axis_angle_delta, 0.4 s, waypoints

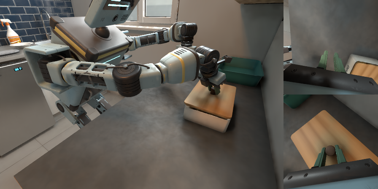R 706 84 110, 32 44 -84, 80 -61 -1, 29. L 514 302 136, 0 1 -100, 99 -14 0, 20. Base. Camera 650 -590 436, -38 77 -51, 90 44 -1

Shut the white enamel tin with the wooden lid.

right position: 0.7 0.7 -0.4; rotation: -0.45 -0.89 0.00 0.5; gripper: 0.0
left position: 0.0 0.0 0.0
